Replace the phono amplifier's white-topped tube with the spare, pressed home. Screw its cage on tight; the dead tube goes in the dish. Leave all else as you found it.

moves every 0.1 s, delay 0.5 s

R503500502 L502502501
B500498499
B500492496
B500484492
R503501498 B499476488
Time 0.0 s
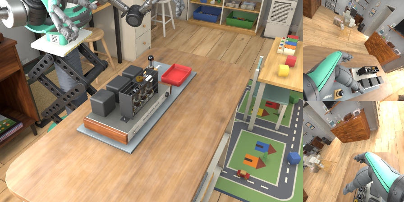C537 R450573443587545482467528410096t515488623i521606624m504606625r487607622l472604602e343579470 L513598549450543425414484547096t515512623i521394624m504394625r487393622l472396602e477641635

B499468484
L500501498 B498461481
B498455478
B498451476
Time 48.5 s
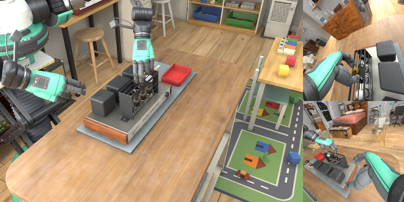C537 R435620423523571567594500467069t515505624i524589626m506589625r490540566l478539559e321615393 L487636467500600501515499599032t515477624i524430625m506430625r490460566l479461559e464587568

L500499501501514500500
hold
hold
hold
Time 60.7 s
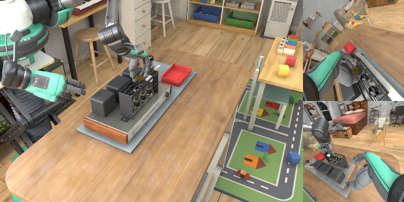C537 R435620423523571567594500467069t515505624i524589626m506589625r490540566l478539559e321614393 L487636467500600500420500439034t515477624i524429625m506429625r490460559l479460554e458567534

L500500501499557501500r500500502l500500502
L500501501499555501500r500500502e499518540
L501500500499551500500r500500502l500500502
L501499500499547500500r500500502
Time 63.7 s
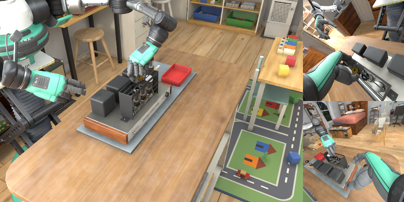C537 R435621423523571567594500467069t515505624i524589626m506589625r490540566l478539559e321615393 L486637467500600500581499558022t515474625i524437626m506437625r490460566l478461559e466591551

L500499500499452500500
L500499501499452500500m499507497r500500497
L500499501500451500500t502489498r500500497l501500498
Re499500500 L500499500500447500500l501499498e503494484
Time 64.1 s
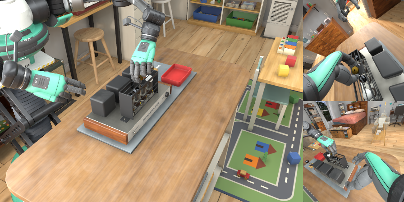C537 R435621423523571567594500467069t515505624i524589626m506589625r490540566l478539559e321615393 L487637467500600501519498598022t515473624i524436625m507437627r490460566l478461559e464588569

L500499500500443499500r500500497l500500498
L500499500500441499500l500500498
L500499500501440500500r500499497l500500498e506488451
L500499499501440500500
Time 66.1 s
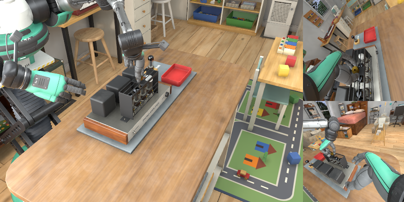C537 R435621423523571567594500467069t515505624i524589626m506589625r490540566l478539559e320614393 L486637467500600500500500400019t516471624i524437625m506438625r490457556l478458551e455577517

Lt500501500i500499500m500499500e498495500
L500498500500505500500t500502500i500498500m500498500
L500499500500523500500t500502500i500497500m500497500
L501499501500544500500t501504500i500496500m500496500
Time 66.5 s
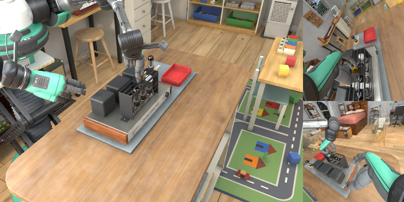C537 R435621423523571567594500467069t515505624i524589626m506589625r490540566l478539559e320614393 L486637467500600500499500400019t515472624i524436625m507438626r490457556l478458551e455576517

L500499501500555500500t500502500e504475532
L500499501499558500500i500498500m500497500r500501501l500500501
L500500500500558500500m500496499r500503503l500501503
L501500500500558500500i499499500r500502507l501503504e506488545
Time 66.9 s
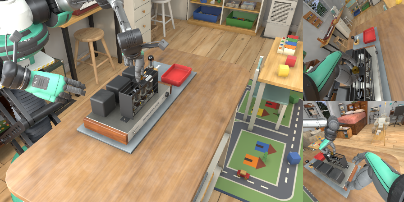C537 R435621423523571567594500467069t515505624i524589626m506589625r490540566l478539559e320615393 L486636467500600500494500400024t515474624i524434626m506436626r490457556l478458551e454574519

L501500500500557500500l500501504
L500499501500557500500r500500504l500501502
L500500501500558501500r500500502l500500502e504506554
L500500500499558501500r500500502
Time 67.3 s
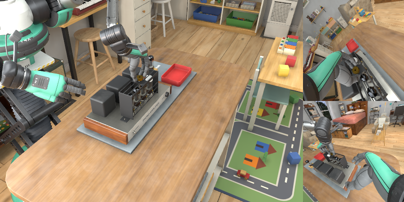C537 R435621423523570567594500467069t515505624i524589626m506589625r490540566l478539559e320615393 L487636467500600500427500432030t515476624i524431626m506432626r490458557l478458551e457566533

L501500500499556501500r500500502l501500502
L500501501499555500500r500500502e500519539
L501500501499551500500l501500502
L501500500499547500500r500500501
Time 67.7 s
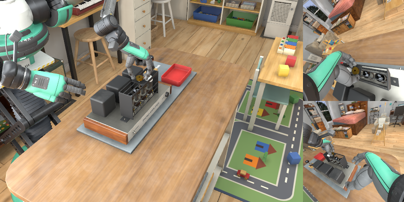C537 R435621423523571567594500467069t515505624i524589626m506589625r490540566l478539559e320614393 L487636467500600501401500516031t515476624i523430626m506429625r490460563l478461556e460565553

L501500500499545501500l500500502e505526510
Re500500500 L501500500500545501500e508536502
L501501500500546501500e510543494
L501502501500550501500
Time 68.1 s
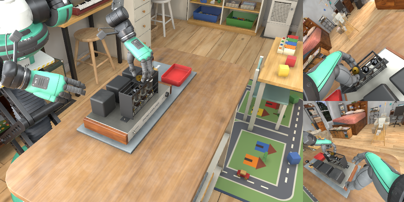C537 R435621423523571567594500467069t515505624i524589626m506589625r490540566l478539559e320614393 L486636467501600501433500575031t515476624i523430626m506429625r490460565l479461557e460571569

L500501501500554501500
L499499500500557501500
L498500499500558501500
L498500499499546501500
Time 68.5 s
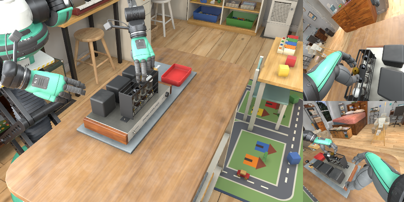C537 R435621423523571567594500467069t515505624i524589626m506589625r490540566l478539559e320614393 L486635467501600501490500600031t515476624i523430626m506429625r490460566l479461559e463584570

L499500499500529501500
L500500501500513500500
R500499501 L499500501
hold
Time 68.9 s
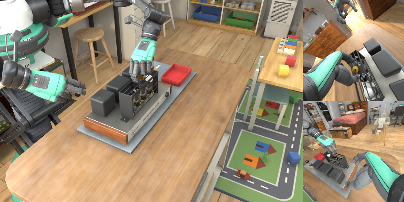C537 R435621423523571567594500467069t515505624i524589626m506589625r490540566l478539559e320614393 L487636467501600500560499580031t515476624i523430626m506429625r490460566l478461560e466592555

hold
hold
L500501500t500496500i500505500m500504500
L500503500i500506500
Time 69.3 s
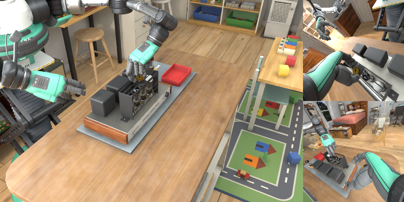C537 R435621423523571567594500467069t515505624i524589626m506589625r490540566l478539559e320614393 L486636467500600499585501553031t515476624i523430626m506429625r490460566l478461560e466593547

L500503500500499500500t500496500i500506500m500505500
L500501500500498500500t500501500i500506500m500505500
Li500506500m500505500
L500499500501495499500i500501500m500505500
L501500500501476499500m500505500e500496525
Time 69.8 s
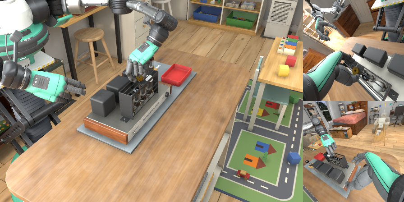C537 R435621423523571567594500467069t515505624i524589626m506589625r490540566l478539559e320614393 L486636467500600500585500553026t515474624i524434626m506432625r490460566l478461560e466593547

L501500501500455499500m500505500
L501499502499443500500m500505500
L500498502499441500500t500496499i500504499m500501499e492487547
L500499501499445500500t501492499i499506499m500503498r500500498l500500498
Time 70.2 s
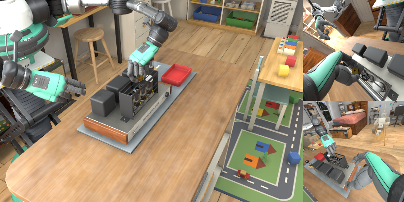C537 R435621423523571567594500467069t515505624i524589626m506589625r490540566l478539559e320614393 L486637467500600500583500556022t515475624i524438626m506438625r490460566l478461560e466593548

L500499501499449500500t501488498i499508498m500505497r500500497l501500497
L500499501500451500500m500506497
L500499500500452500500r500500497l501499497
L499500500500452499500r500500497
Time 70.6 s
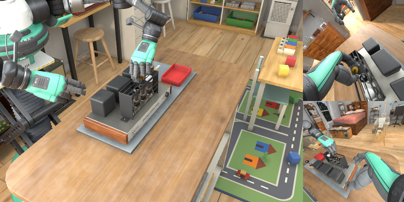C537 R435621423523571567594500467069t515505624i524589626m506589625r490540566l478539559e320614393 L487637467501600501528499596021t515475624i524437626m506440626r490460566l478461560e465590566

L499500500500448499500l500500498e503495486
L499499500500443499500r500500497l500500498
L499499500500440499500
L499499500501440499500r500499497l500499498e505488450
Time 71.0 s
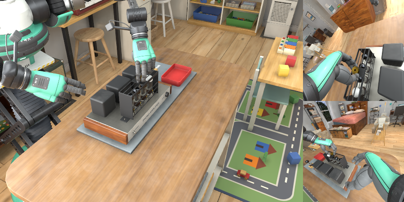C537 R435621423523571567594500467069t515505624i524589626m506589625r490540566l478539559e320614393 L487637467500600501461499592018t515472624i524438626m506440625r490460563l479460556e463585572

L499500499501440500500e502487445
L499499499501440500500
L498500499501440499500t502490497m499505498r500499498l500499498e495494442
L498499499502440500500e489486444
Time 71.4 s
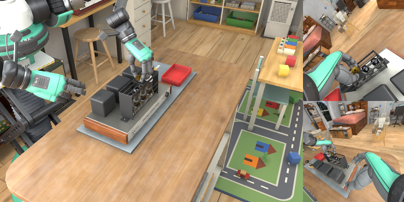C537 R435621423523571567594500467069t515505624i524589626m506589625r490540566l478539559e320614393 L487637467500600500409500540018t515473624i524438626m507440625r490460559l479460554e464582563

Re501500500 L498499499502440500500e482479445
L498499499501440500500m500505498r499499499e479483448
Re499497500 L498498498501440499500e480493453
L498498498500444499500e486506462
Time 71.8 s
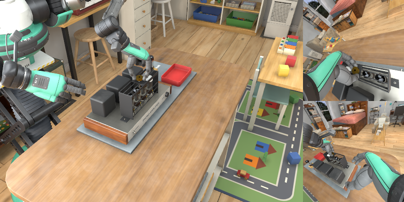C537 R435621423523571567594500467069t515505624i524589626m506589625r490540566l478539559e320614393 L487637467500600499408499460018t514472624i524438626m506440625r490459557l478459552e464579543

L498499498500463500500
L500499499500484501500
Lt501491498i499509497r500499500
L499499499
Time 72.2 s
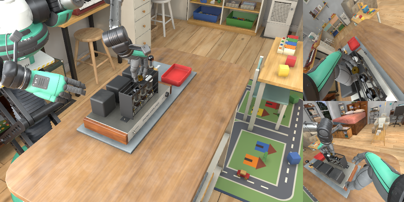C537 R435620423523571567594500467069t515505624i524589626m506589625r490540566l478539559e320613393 L487636467500600500467500406018t515472624i524438626m506440625r490458556l478458551e456573523

hold
L499498499t501495499i499504499m500502499
L500496499500501500500t500499500i499500500m500500501r500501500
Lt500501500i499499500m500499500
